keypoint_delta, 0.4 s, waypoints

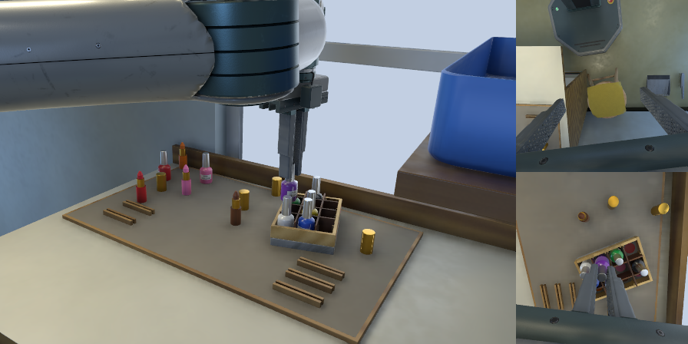R 68 284 746, 0 100 1, 70 0 71, 15. L -623 93 757, 0 100 0, -93 0 38, 128. Base. Camera 419, 1 36 93, 100 -3 0

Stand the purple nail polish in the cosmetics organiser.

R503509496512499511491499490 L500500501 B500500500
